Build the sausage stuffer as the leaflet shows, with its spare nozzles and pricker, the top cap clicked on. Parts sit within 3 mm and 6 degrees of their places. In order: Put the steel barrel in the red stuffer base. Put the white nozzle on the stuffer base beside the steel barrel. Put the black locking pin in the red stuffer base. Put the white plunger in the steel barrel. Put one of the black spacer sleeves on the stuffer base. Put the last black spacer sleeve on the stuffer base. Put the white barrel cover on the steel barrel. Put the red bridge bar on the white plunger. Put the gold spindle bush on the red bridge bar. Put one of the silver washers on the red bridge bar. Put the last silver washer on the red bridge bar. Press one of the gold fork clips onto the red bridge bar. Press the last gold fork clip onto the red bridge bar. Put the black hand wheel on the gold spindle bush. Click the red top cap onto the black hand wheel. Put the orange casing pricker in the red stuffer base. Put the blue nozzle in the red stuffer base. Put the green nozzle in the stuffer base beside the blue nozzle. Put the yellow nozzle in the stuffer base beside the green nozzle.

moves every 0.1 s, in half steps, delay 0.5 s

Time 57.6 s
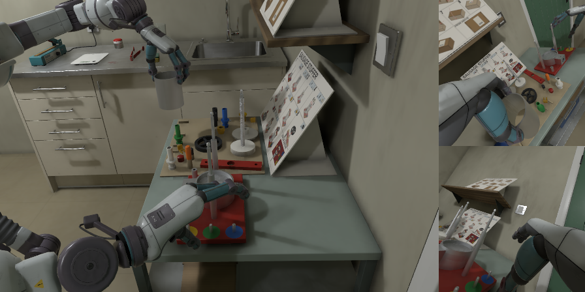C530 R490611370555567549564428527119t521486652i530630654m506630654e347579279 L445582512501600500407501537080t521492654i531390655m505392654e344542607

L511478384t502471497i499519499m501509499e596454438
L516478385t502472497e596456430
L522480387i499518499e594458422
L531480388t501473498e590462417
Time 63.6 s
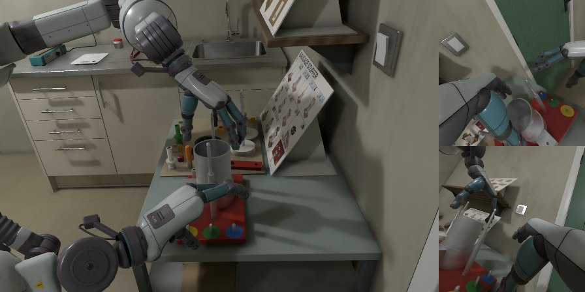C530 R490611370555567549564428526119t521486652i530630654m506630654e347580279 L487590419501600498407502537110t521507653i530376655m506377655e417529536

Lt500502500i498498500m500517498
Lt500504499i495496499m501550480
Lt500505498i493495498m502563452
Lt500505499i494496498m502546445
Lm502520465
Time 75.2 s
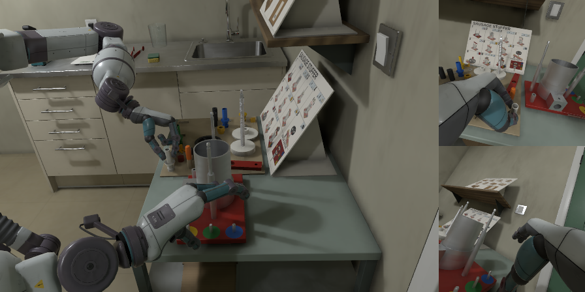C530 R490611370555567549564428526119t521486652i530630654m506630654e347580279 L451625458524577441407500463000t521457652i524427654m509446588e379565588

L500480500502504501500m500499497
L502462499507508502500
L504460499511514503500t502492498i501507498m500499499
L503472497516520504500
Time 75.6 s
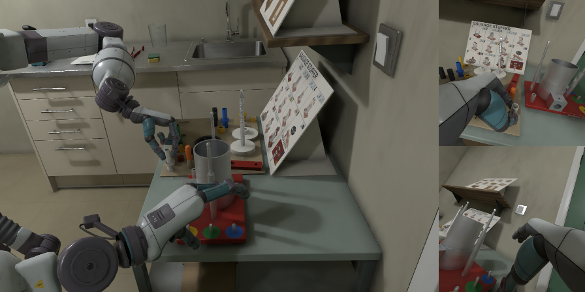C530 R490611370555567549564428526119t521486652i530630654m506630654e347580279 L451625458524577441407500463001t521457652i524426655m509446583e379565588

L503484497518522505500t501491498i501508498
L504490499520522504500e512462492
L502494499518520505500t501490497i501510497e512462492
L501496498516518504500t502489497i502511497
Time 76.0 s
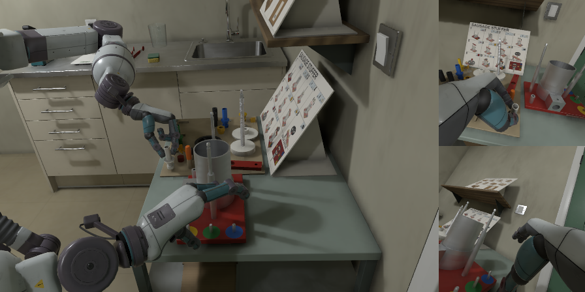C530 R490611370555567549564428526119t521486652i530630654m506630654e347580279 L451621459521579443406501467002t522458653i524426654m509445579e379561589

L501496498515518502500
L501496498517520501500
L501496496517520501500
L501496496517518501500t501493498i501508498
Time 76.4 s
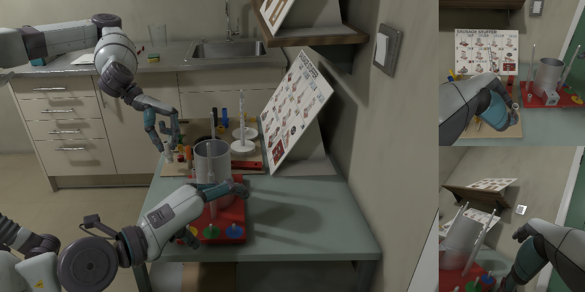C530 R490611370555567549564428526119t521486652i530630654m506630654e347580279 L451618458510587451402501481002t522458653i524426655m509444579e381553587

L503498495521520500500
L502498493525526499500
L499500490526530496500
L498500488526530496500e525466474
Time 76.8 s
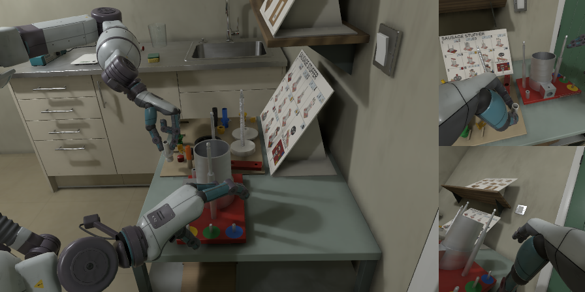C530 R490611370555567549564428526119t521486652i530630654m506630654e347580279 L451617458503592460400501495002t522457653i524426655m509444579e384549585

L498502486527530494500e528464469
L499500484527530492500i501509497
L497502482525530493500i501508497
L494508479525530493500
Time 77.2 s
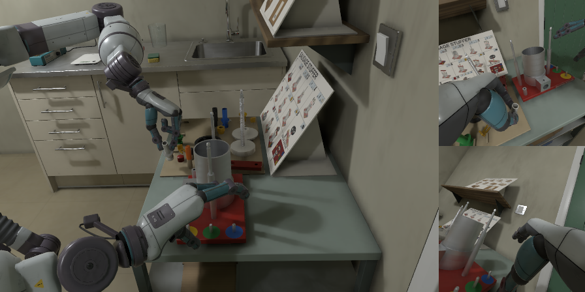C530 R490611370555567549564428526119t521486652i530630654m506630654e347580279 L451617458498597475401501511002t522457653i524426655m509444579e388544582

L496506474524530489500
L494508466525530486500e535480458
L492510459523530487500e538480447
L489512451523530485500e541480442
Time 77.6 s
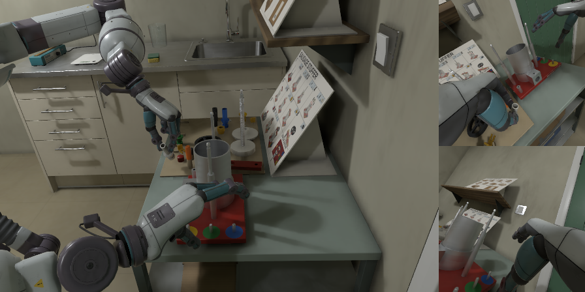C530 R490611370555567549564428526119t521486652i530630654m506630654e347579279 L450618456499600494405502533002t522458653i524426655m509444579e394538575

L489516451522530483500e539484442
L489514451520530482500
L491514455520530482500
L489514455520530482500
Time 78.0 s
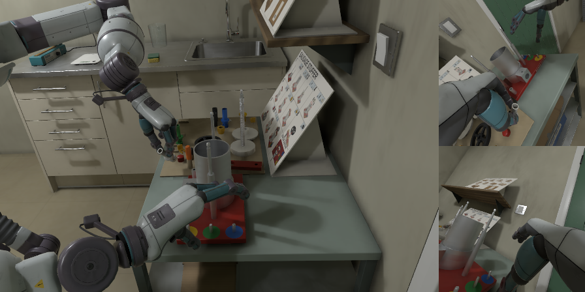C530 R490611370555567549564428527119t521486652i530630654m506630654e347579279 L450619451508599510415501552002t522458653i524426654m509444579e400534566

L489514455517530480500
L489516455516530478500e527500450
L489516457514530477500e524498453
L490514459514532477500
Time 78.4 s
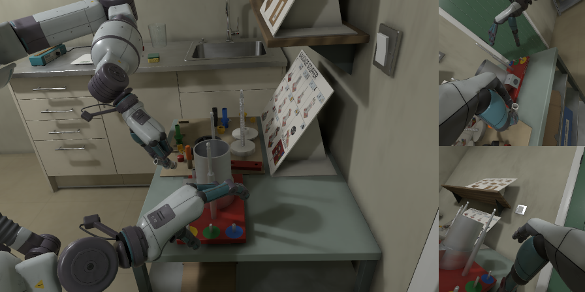C530 R490611370555567549564428526119t521486652i530630654m506630654e347580278 L448622441523595522428501569002t522458653i524426654m509444579e408532555

L490516459514530477500
L490516459511530476500
L490516461510530476500
L491516463507530475500t502491498i501508498
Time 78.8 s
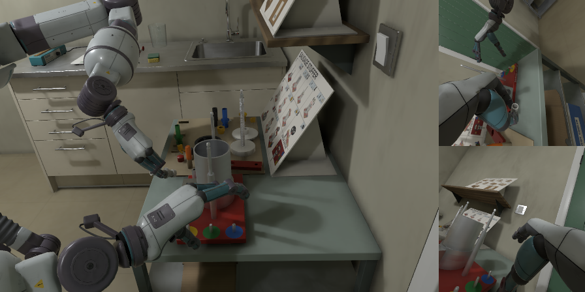C530 R490611370555567549564428526119t521486652i530630654m506630654e347580279 L447625432541587527445501583002t522458653i524426654m509444579e414532545

L494514466506528477500t502492498e511512474
L498514473505522482500e509510481
L514506483503514489500t502493498
L523502493
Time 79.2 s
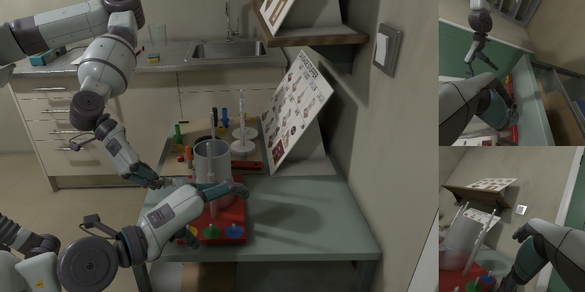C530 R490611370555567549564428526119t521486652i530630654m506630654e347580279 L446628424561576523464500593002t522458653i524426654m509444579e417534537

L521500500t501493498
hold
hold
hold
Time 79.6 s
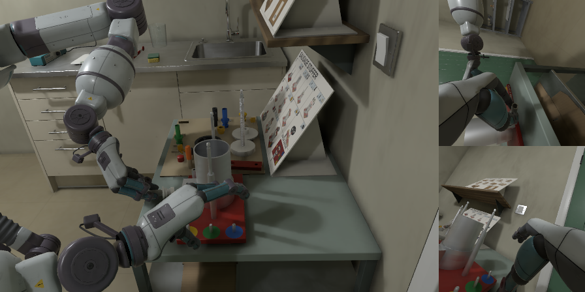C530 R490611370555567549564428526119t521486652i530630654m506630654e347580279 L446630417574565515481500598002t522457653i524426655m509444579e419537533

hold
hold
L502500501501502496500
L504500501502504491500
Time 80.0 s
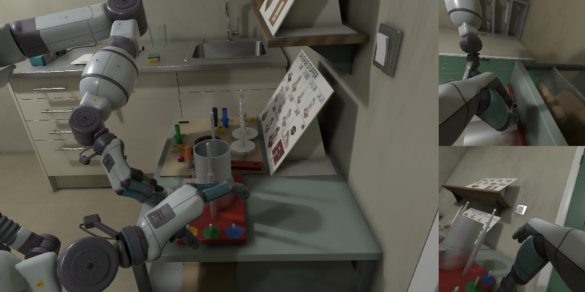C530 R490611370555567549564428526119t521486652i530630654m506630654e347580279 L449630417575565514482500598002t522458653i524426655m509444579e419537534

L505500503501504489500
L507500502500504492500
L509498502
L510498499
L508498498499500498500
L503500495e503494489
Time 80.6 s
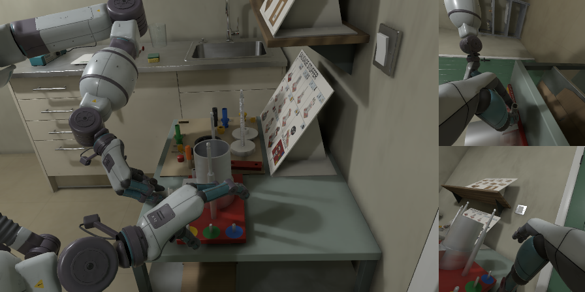C530 R490611370555567549564428526119t521486652i530630654m506630654e347580279 L450630417578562513484500599002t522458653i524426655m509444579e419538534

L501500496e503492489
L501500496e502494493
L501500498e501500496
L504500499e500502500
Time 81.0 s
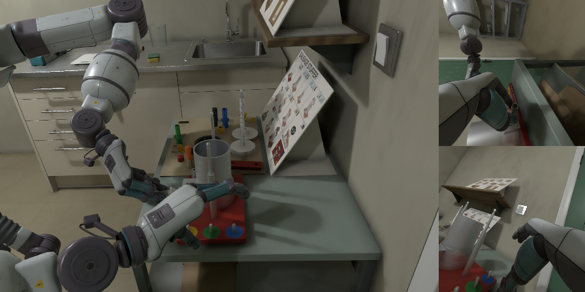C530 R490611370555567549564428527119t521486652i530630654m506630654e347580279 L452629417579560512485501599002t522458653i524426655m509444579e419539535

L506502505500506500500
L507500508500512500500
hold
hold
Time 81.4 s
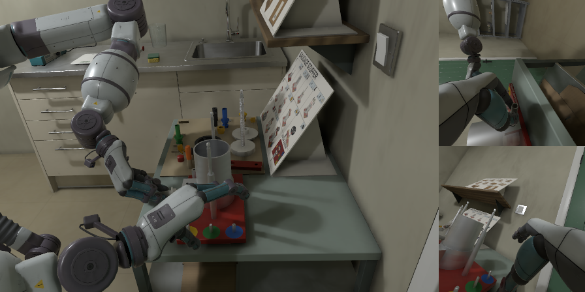C530 R490611370555567549564428526119t521486652i530630654m506630654e347580278 L452629416580559512485501599002t522458653i524426655m509444579e419538533

hold
hold
L502500501501504502500
L502500506501508502500
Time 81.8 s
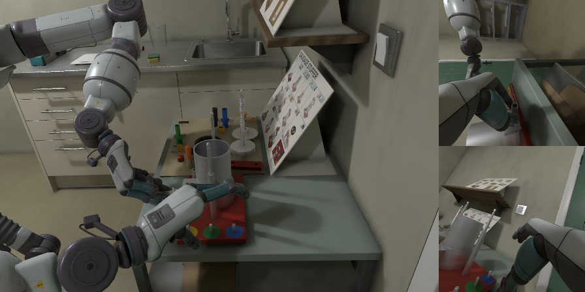C530 R490611370555567549564428526119t521486652i530630654m506630654e347580279 L453629417580559508490501599002t523458653i524426655m509444579e418537537

L502500508500510500500
L502500508500510500500
L504500507501510502500
L504498505499510502500
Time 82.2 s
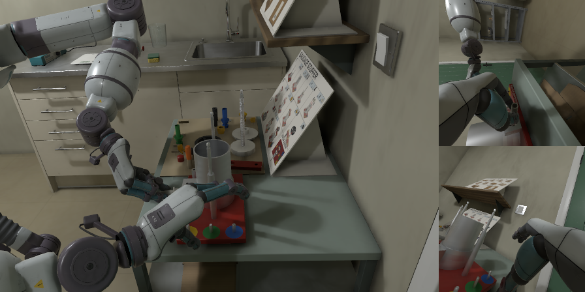C530 R490611370555567549564428526119t521486652i530630654m506630654e347580278 L453629417580559507490501600002t523458653i524426655m509444579e418537537

L504498505499508502500
L504498505499508502500
L504498505500510500500
L504500505500510500500
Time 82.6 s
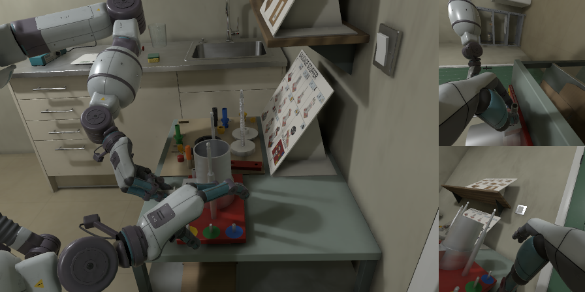C530 R490611370555567549564428527119t521486652i530630654m506630654e347580279 L454629418580560502497501600002t522458653i524426655m509444579e416536541

L506500505
L507500502
L508500500
L508500498
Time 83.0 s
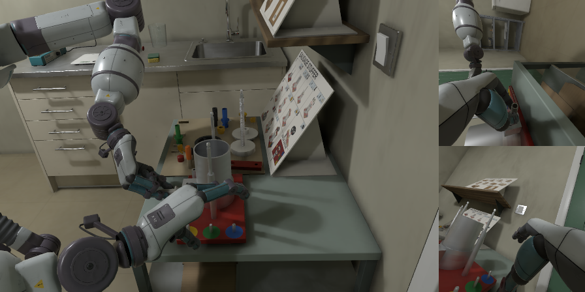C530 R490611370555567549564428526119t521486652i530630654m506630654e347580279 L454629419579561497503501600002t522458653i524426655m509444579e414536545

L508502500499500498500e501500498
L508502500500500494500
L511502501
L510502499
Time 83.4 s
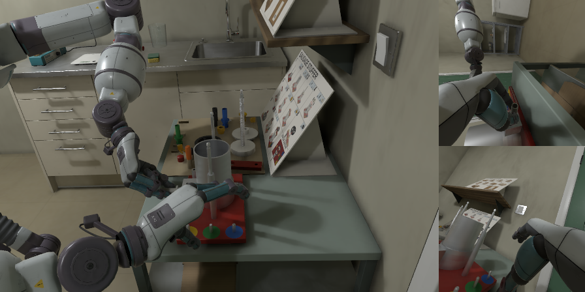C530 R490611370555567549564428526119t521486652i530630654m506630654e347580279 L455629419579561494507501600002t522458653i524426655m509444579e414536546

L508500500
hold
hold
hold
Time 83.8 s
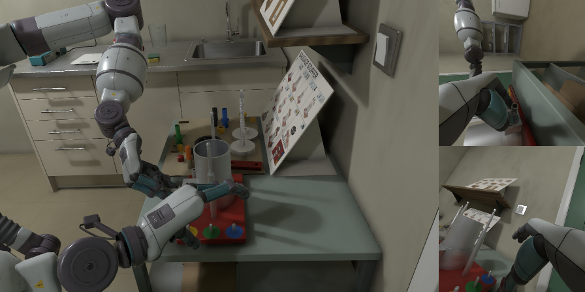C530 R490611370555567549564428526119t521486652i530630654m506630654e347580278 L457629419581559494507501600002t523458653i524426655m509444579e414536546

Lt500495498i501506498
L502500499t500498499i500502499
Lt500501500i500499500
hold
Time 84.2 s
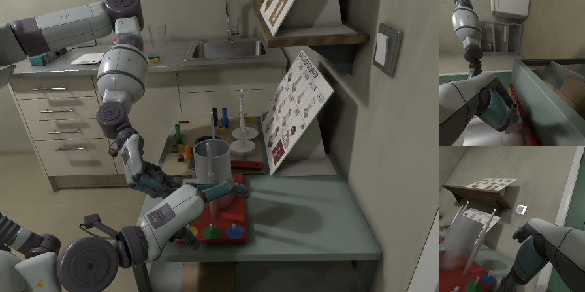C530 R490611370555567549564428526119t521486652i530630654m506630654e347580278 L459629419581559494507501600002t523458653i524426655m509444579e414536546

Lt500501500i500499500
Lt500501500i500499500
Lt500503500i499497500
Lt500507500i499494500m500501503
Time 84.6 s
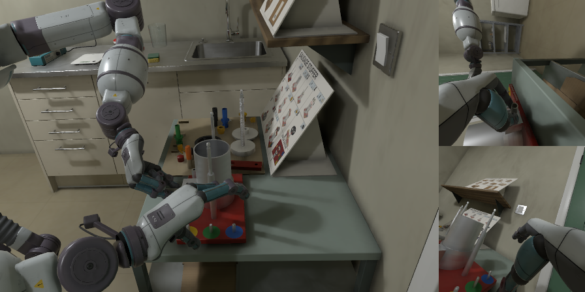C530 R490611370555567549564428526119t521486652i530630654m506630654e347580278 L459629419581559494507501600003t522458653i524425655m509444579e414536546

L498500501t500510500i499491500m500500505
L498496501t499511500i499490500m500503507
L500478500m500501508
L504458501i499496500m500500508
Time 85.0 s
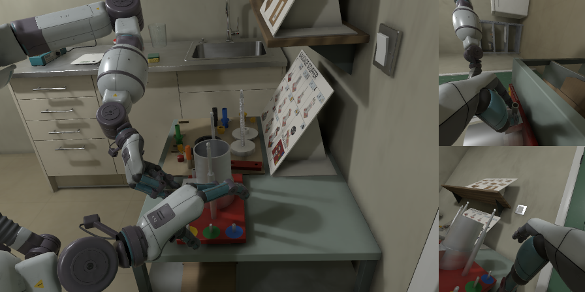C530 R490611370555567549564428526119t521486652i530630654m506630654e347580278 L459629419581559494507501600006t522460653i524423655m509444579e414536546

L506454505501496502500m500499506e491452498
L506462513501490504500m500500503e493452496
L506468525500480508500m500500502e491452497
L507466538500472513500
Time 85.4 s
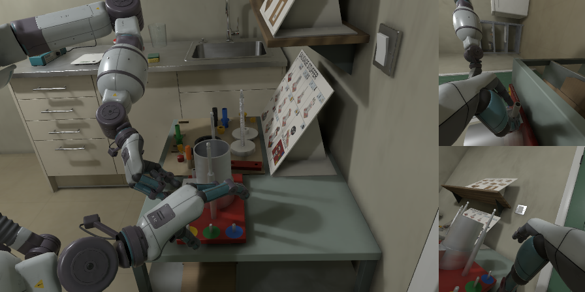C530 R490611370555567549564428526119t521486652i530630654m506630654e347580278 L459628419581558494507501600021t522471653i523412655m509447586e414535546

L506472546499468517500
L508464548499466517500
L508466548496464516500e481452508
L509468545496464516500e483456505
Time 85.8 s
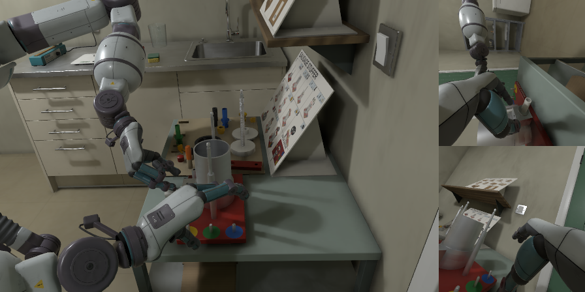C530 R490610370556567549564428526119t521486652i530630654m506630654e347579279 L460619422580560499500501600024t521473653i522411655m509446592e412526546

L509474545496466516500e483466507
L511478545494466516500e485490519
L514482546492464515500e488512529
L515486550492464515500e488512529
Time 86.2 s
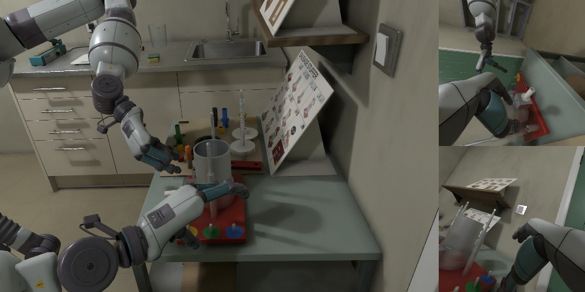C530 R490611370555567549564428526119t521486652i530630654m506630654e347580279 L461613432570570516477501597024t521473653i522411655m509446593e408517548

L516490552492466515500
L518492553491466513500
L516498552491466511500
L513502550491466511500e489504518
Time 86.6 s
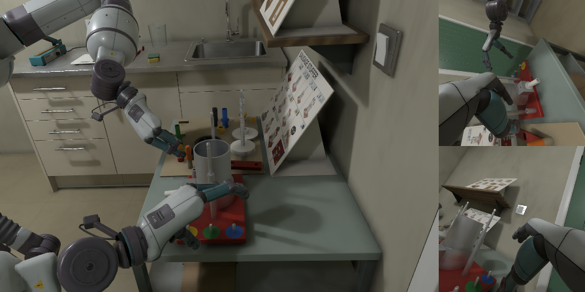C530 R490611370555567549564428526119t521486652i530630654m506630654e347580279 L462609442556578528454502589024t521473653i522411655m509446593e405514552

L512508547491466511500e492504515
L511512543490468509500e494510514
L506522540488468510500e496518514
L505528538488466510500
